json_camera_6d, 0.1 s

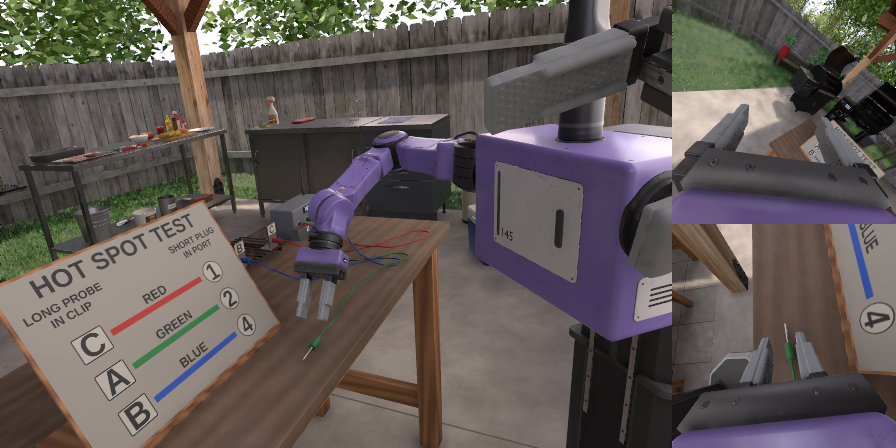R -45 170 891, -17 94 -29, -92 -4 39, 34. L 101 -30 195, -94 34 -5, -26 -62 74, 94. Base. Camera 515, -9 -94 -32
{"right": {"position": [-0.045, 0.170, 0.891], "rotation": [-0.356, -0.335, -0.873, -0.920, -0.040, 0.390], "gripper": 0.034}, "left": {"position": [0.101, -0.030, 0.195], "rotation": [-0.218, -0.710, -0.669, -0.261, -0.618, 0.741], "gripper": 0.094}, "base": [0.000, 0.000, 0.000]}

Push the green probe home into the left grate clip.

{"right": {"position": [-0.042, 0.194, 0.905], "rotation": [-0.350, -0.334, -0.875, -0.923, -0.037, 0.383], "gripper": 0.030}, "left": {"position": [0.100, -0.030, 0.195], "rotation": [-0.218, -0.711, -0.669, -0.261, -0.618, 0.742], "gripper": 0.094}, "base": [0.000, 0.000, 0.001]}
